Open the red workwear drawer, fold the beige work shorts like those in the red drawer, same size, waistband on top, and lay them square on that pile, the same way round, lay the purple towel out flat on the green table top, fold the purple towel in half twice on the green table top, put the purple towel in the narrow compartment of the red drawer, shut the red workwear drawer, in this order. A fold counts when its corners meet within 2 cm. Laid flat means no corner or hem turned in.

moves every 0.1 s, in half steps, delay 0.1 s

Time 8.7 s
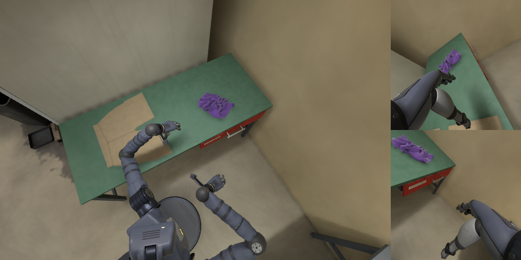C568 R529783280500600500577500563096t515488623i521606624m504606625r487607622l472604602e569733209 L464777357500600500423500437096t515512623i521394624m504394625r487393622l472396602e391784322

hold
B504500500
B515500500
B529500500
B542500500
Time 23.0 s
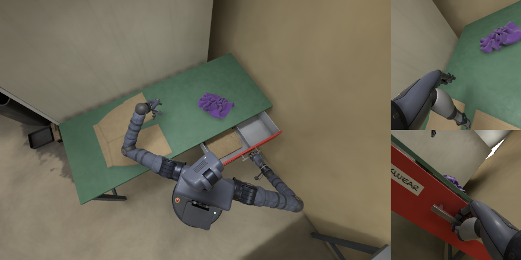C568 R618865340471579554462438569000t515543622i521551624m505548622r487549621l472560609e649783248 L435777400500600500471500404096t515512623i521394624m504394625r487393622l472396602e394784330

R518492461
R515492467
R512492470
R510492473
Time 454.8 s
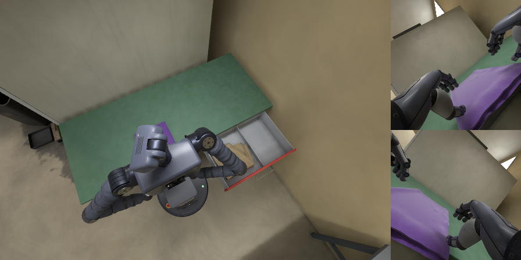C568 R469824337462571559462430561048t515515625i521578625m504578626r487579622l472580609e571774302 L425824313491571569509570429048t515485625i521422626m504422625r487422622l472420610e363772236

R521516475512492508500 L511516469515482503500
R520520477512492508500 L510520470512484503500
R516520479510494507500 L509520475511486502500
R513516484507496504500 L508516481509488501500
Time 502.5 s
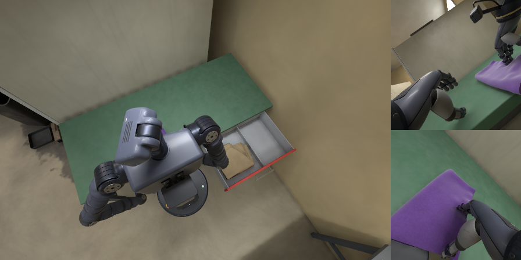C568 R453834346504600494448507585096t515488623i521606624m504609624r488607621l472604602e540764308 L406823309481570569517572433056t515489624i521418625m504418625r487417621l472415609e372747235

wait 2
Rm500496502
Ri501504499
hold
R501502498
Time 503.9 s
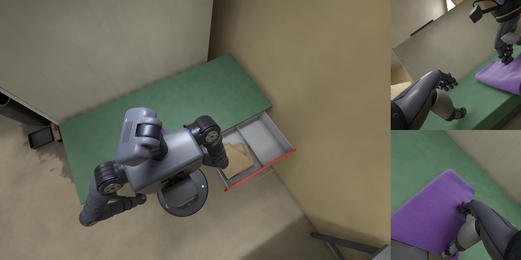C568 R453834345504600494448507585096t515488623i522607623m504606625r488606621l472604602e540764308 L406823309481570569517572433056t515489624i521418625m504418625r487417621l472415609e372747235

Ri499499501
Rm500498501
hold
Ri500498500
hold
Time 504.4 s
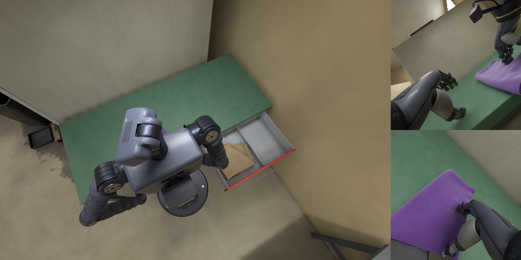C568 R453834345504600494448507585096t515488623i521607624m504606626r488606621l472604602e540764308 L406823309481570569517572433056t515489624i521418625m504418625r487417621l472415609e372747235

hold
Ri500498500
Ri500496501
Ri500495502
Ri500494502
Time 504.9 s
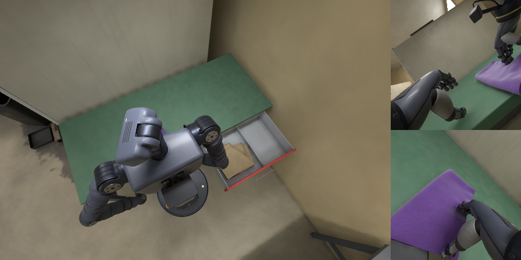C568 R453834345504600494448507585096t515488623i521604624m504606626r488606621l472604602e540764308 L406823309481570569517572433056t515489624i521418625m504418625r487417621l472415609e372747235

R501500498i500493502m501498500
R501494498i500493502
R501486498500500500500i500494502
R501478498502500501500t500502501i500494502m500497500r500499500l500499501
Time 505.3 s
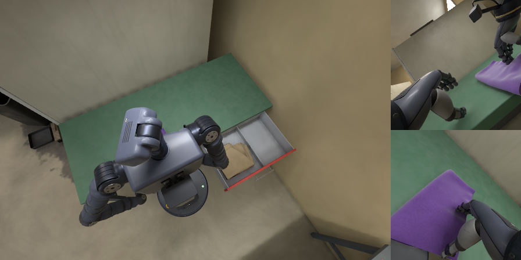C568 R453833345504600494448507585096t515488623i521597626m505605625r488606621l472604602e541763307 L406823309481570569517572433056t515489624i521418625m504418625r487417621l472415609e372747235

R501468498507500504500t500501500i500501500m500499500r500500501l500499500
R501460498509500508500t500502501i500507499m499499500r500498500l500499501 L500500500501500498500t500501500i500499500m500499500r500499500l500499500
R505466496513500513500i500509498m499500500 L506500499505498496500
R510476492520502517500t500503501i500504499m500498500 L511500498506496494500
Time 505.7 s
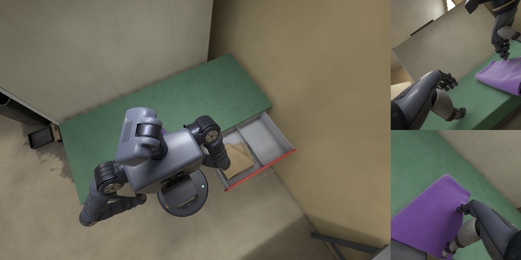C568 R453826345499600499448500585096t515489623i521599626m504603625r488605622l472603603e545761304 L406823309482569570518572433057t515489624i521417625m504417625r487417621l472414609e372748235

R514482490522502521500t500506502i500499500m500499500r500498500l500498501 L520500494504496493500
R518484488522502521500t500502501i500499500m500499500l500501500e538472475 L526498493505498492500i500499500m500499500r500499500
R521486485520500520500t500506501i500499500m500499500r500496500l500497501 L530498494507496493500
R522490481520500520500t500517502i500494501m500495500r500495500l501496502 L535500494507496493500t500501500l500499500
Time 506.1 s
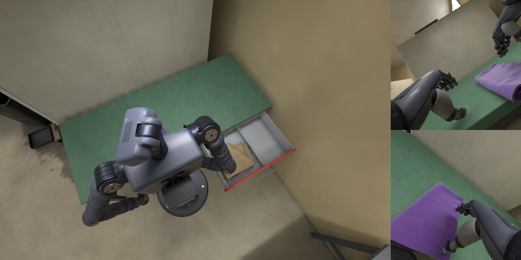C568 R456822343485598515450479584092t515494625i521600626m504602625r488602621l472603603e552755299 L410823308484567573524574437058t515490624i521416625m504416625r487416621l472414609e376750235

R522492481520502520500t500501500i500497500 L538500493504496493500
R523496479520502520500t500508501i500494501r500496500l500498501 L537500495504498493500
R521498478520500520500t500492498i500503499r500498500 L535500497506498494500
R519500479522498521500t500499500i500501500m500498500r500496500l499498501 L536500500506498494500
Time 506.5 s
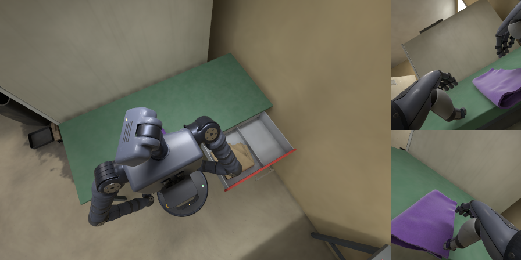C568 R460820339471591529455460580078t515503626i521595627m504597625r488597621l473596607e558750296 L418822307485565575529575441059t515490624i521416625m504416625r487415621l472413609e382753235

R517504480521496523500t500512501i500493501m500495500 L537502502505500496500
R519508479519494522500t500500499i500497499r500495500l500497501 L537504502504502498500t500501500i500499500m500499500r500499500
R520512477519492522500t500496498i500500499m500495500 L538506503504504498500
R519516474520492520500t500495498i500501499m500495500r500495500l500497501 L539508506504504498500l501499500
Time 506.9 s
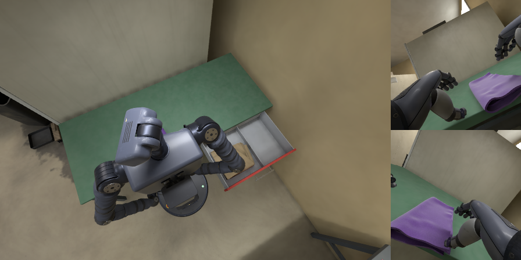C568 R464820335456580541461442571072t515505626i521592626m504593625r488592621l472593608e561752304 L426823307487562577531577443060t515491624i521416625m504416625r487415621l472413609e388756236

R521520471519494519500t500500499i500497500l500497501 L540510509504504500500
R520524470517494521500t500504500m500496500r500496500l500496501 L541512507504504500500
R517524473517494518500t500504500i500496500 L536512507503504499500
R514520478513494513500t500505500i500496500m500498500 L531510508501502498500
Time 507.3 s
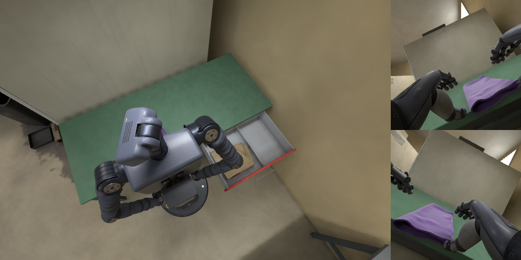C568 R468824329443565549467427560070t515504625i521590626m504587625r488587621l472589609e557756308 L435825309490560580529578445061t515491624i521415625m504415625r487415621l473412609e395760239

R510514485508496510500 L522506507501502498500
R505508492506498506500t500508500i500497500m500497500 L514504504
R502504497t501516499i500493500m500495499 L504502500
Rt500499500i500499500m499500500
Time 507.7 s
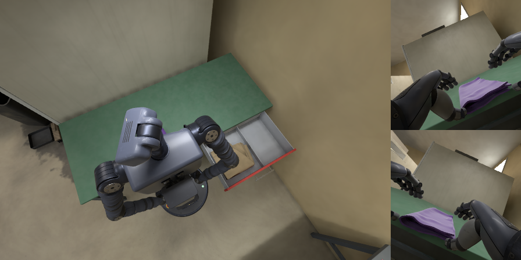C568 R469826326437558552471421554059t515511625i521586626m504585625r488586621l472588609e553758308 L439826310491559580529579445061t515491624i521415625m504415625r487415621l473412609e397761240

Rm500502500
hold
L500500500502500501500
R500502500 L502502501
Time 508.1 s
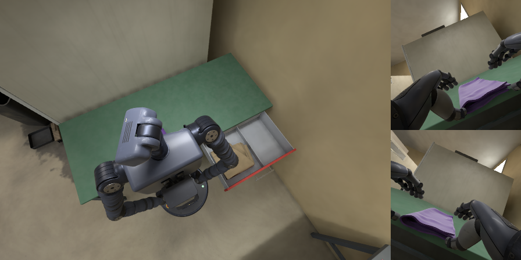C568 R469827326438559552471421554061t515509625i521585626m504585625r488586621l472588609e554758308 L439826310491559580529579446061t515491624i521415625m504415625r487415621l473412609e397761240

R500504500 L502504501
R498506499502498501500 L502506501
R498510499502498504500 L503510502503500499500
R498516499 L505516503504502500500
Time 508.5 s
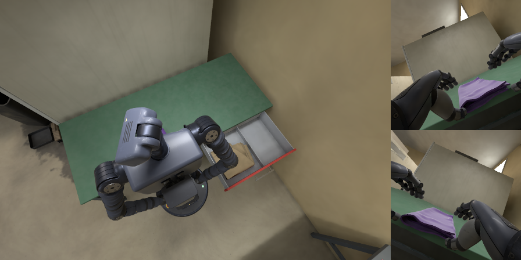C568 R469828326437558552471421553062t515509624i521585626m504585625r488586621l472588609e552759309 L439827310491558581529579446061t515491624i521415625m504415625r487415621l473412609e399762241

R498520499503498502500r500499500l500499500 L506520502503502502500l500501500
R497522498505498503500 L506522502503502502500
R497522498505498503500t500501500i500499500m500499500 L505522503506502502500
R498522499503498502500t500505500 L505522503506502502500
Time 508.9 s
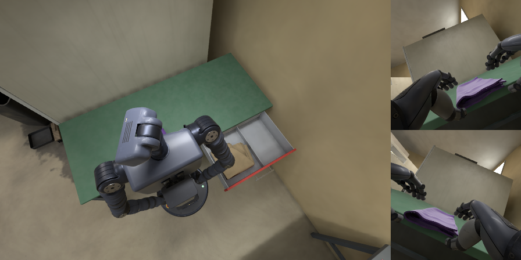C568 R469832326435555553472418551062t515508625i521585626m504585625r488586621l472587609e546762309 L440832311491555583527581449061t515491624i521415625m504415625r487415621l473413609e404765245

R498522499502498504500t500501500r499499500 L503522502504502500500t500499500i500501500r500501500
R497522501504498505500 L501522503504502500500
R498522503505500503500t500499500i500499500m500499500r500499500l500499500 L500520504505500503500l500501500
R495518508503500502500 L497518508505500503500m500501500
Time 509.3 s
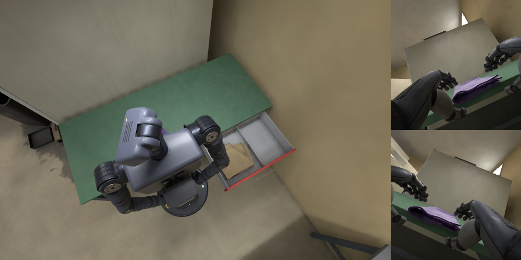C568 R468836326432551553474416548059t515510625i521584626m504585625r487585621l472587609e538765309 L441836311492551585526584452060t515491624i521416625m504415625r487415621l473413609e410767250

R492516512503500502500 L494514513503500502500
R492510516504500500500e472510518 L492510516502500501500
R489506517e483508520 L489506517502500501500
R491504521502500501500e492506516 L489504517502500501500
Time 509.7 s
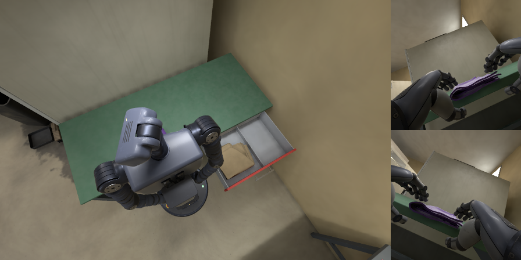C568 R466839329432548555475414545059t515510625i521584626m504584625r488585621l472586609e532767312 L440839314491549587525585454059t515491624i521416625m504416625r487415621l473414609e413768254

R490502520e495504511 L491502518502500501500
R490498520 L491500518
R491498518 L491498518
R492496516502500501500 L490496515502500501500
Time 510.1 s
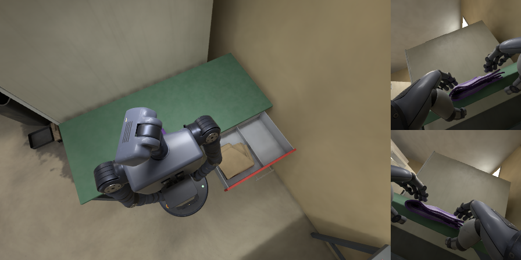C568 R464839333431548555476414545059t515510625i521584626m504584625r488585621l472586609e532768315 L437839318491548587524586455059t515491624i521416625m504416625r487415621l473414609e412769256

R493492515504500500500 L491492513
R493486510 L495486508503500502500
R497482505502500501500 L498482503
R500480500 L500478500
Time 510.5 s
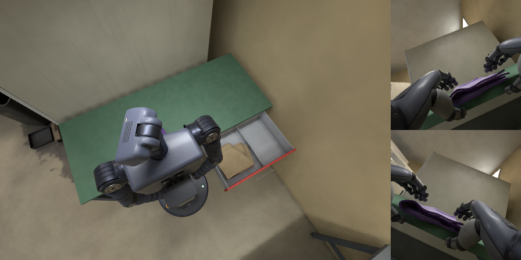C568 R463837336431547556476413543059t515510625i521584626m504584625r488585621l472586609e534767316 L436837320491546588523587457059t515491624i521416625m504416625r487415621l473414609e408768255

R501478498503500502500 L501478498502500501500
R499478502 L501480498503500502500
R497480505503500502500 L501480498
R495484508 L500484500502500501500
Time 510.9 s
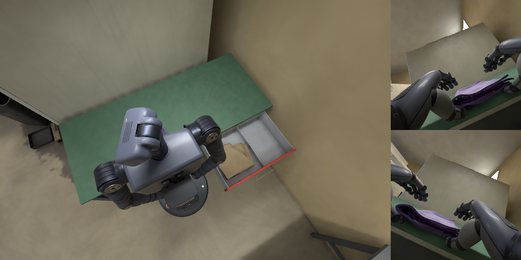C568 R463832336431545557477412542059t515510625i521584626m504584625r488585621l472586609e539766317 L436832320490545589522588458059t515491624i521416625m504416625r487415621l473414609e404767253

R496490509 L500490500
R496494509 L499494502
R495496508t499504500
Rt499506500
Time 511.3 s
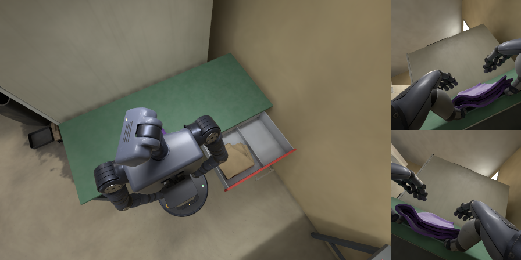C568 R462830337431544557477412541064t516505624i521584626m504584625r488585621l472586609e540766318 L436830320490545589522588458059t515491624i521416625m504416625r487415621l473414609e403767252

Rt498508500
Rt498509500
Rt498510500
Rt498511500
Rt498512500
Rt498513500
R497498505t498513499
R498498503t498514499 L500500500
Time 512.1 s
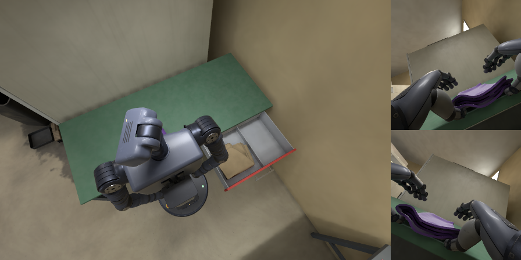C568 R462830337431545556477412542062t515506624i521584626m504584625r488585621l472586609e541765318 L436830320490544589522588458059t515491624i521416625m504416625r487415621l473414609e403767252

R500498500503500502500 L500500500502500501500
R499498497
R502498494502500501500t501496501 L500498500502500501500
R500496496502500501500t501492501 L500496500
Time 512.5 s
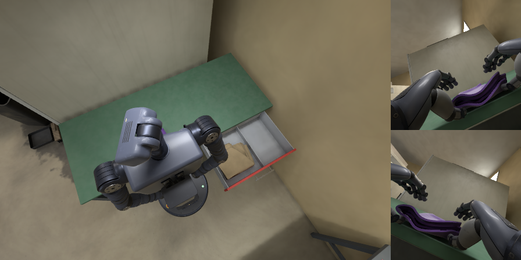C568 R462830336430544557478411541050t514519624i521584626m504584625r488585621l472586609e540766317 L436830320490544589522589459059t515491624i521416625m504416625r487415621l473414609e404767252

R500494500t501492501 L500496500
R498494503502500501500t501496500 L499496502
R497496508
R495498508
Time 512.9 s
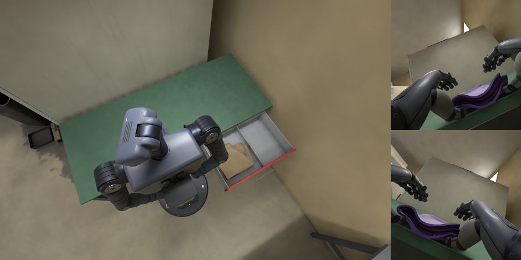C568 R462829336430543557478411540058t515510625i521584626m504584625r488585621l472586609e541766318 L436829321490543590521589460059t515491624i521416625m504416625r487415621l473414609e403767252

R496500509 L499500502
R495500508 L498500503
R496502507
R497502505
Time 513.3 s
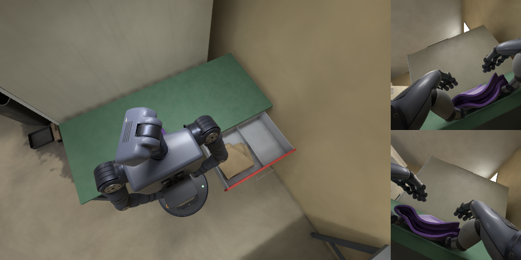C568 R461829338430542558479411540058t515510624i521584626m504584625r488585621l472586609e540766319 L436829321490543590521589460059t515491624i521416625m504416625r487415621l473414609e403767252

R500500504
R500500504 L500498500
hold
L500500500
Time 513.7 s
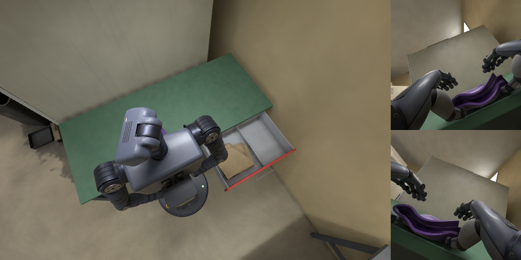C568 R461829339430542557478411540058t515510624i521584626m504584625r488585621l472586609e540766319 L436829321490543590521589460059t515491624i521416625m504416625r487415621l473414609e402767252

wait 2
Ri500499500m500499500r500499500 Lt500499500i500501500m500501500r500501500l500501500
Rt500502500i500498500m500498500r500497500l500498500 Lm501500500r500503500l500503500
R499502497t500506500r500494500l500495500 L500502500t500493500i500504500m500502500r500506500l500506500
R499504497t500503500i500497500m500497500r500497500l500497500 L501504498t500497500m500503500r500503500l500503500
R501504498498500499500t500504500m500498500r500495500l500495500 L501504498t500496500m500502500r500504500l500503500
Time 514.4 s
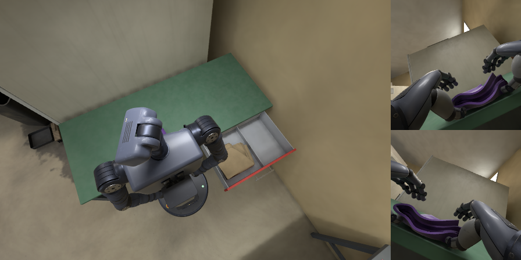C568 R461829339430542557478411540053t515514625i521582626m504582625r488580621l472582609e539766319 L436829321490543590521589460054t515487624i521419625m504417625r487420621l473419609e403767252

R501504498t500510499i500494500m500496500r500496500l500496500 L501504498t501490499i500506500m500504500r500504500l500504500
R501504498498500499500t500501500i500499500m500499500r500496500 L501506498498500499500t500499500i500501500m500501500r500504500
R501504498t500506499i500495499m500497499r500496500l500496500 L501506498t500494500i500504500m500503500r500504500l500504500
R502506497t499500500i500496500m500497500r500498500l500498500 L501504498t499499500i500503500m500503500r500502500l500501500
